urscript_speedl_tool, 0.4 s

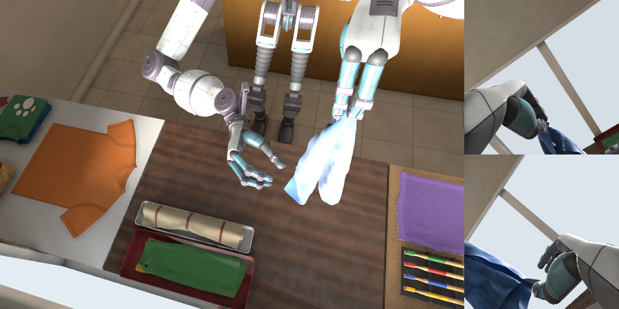R 55 667 288, 77 2 -64, -63 -18 -76, 34, tips 22 31 153, 30 86 155, 6 86 155. L 153 391 277, -10 91 -41, 23 42 88, 0, tips 20 -47 154, 28 -64 155, 6 -63 153. Base. Camera 1812, -6 89 45, 100 7 0

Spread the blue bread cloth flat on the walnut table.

speedl(in_tool([0.008, -0.018, 0.062, -0.20, -0.09, -0.20]), a=5) # right
rq_move(181) # right
set_thumb([0.000, 0.000, 0.000]) # right
set_index([0.000, 0.000, 0.000]) # right
set_middle([0.000, 0.000, 0.000]) # right
speedl(in_tool([0.000, 0.000, 0.000, 0.00, 0.00, 0.00]), a=5) # left
rq_move(255) # left
set_thumb([0.000, 0.000, 0.000]) # left
set_index([0.000, 0.000, 0.000]) # left
set_middle([0.000, 0.000, 0.000]) # left
set_base([0.000, 0.000, 0.000])
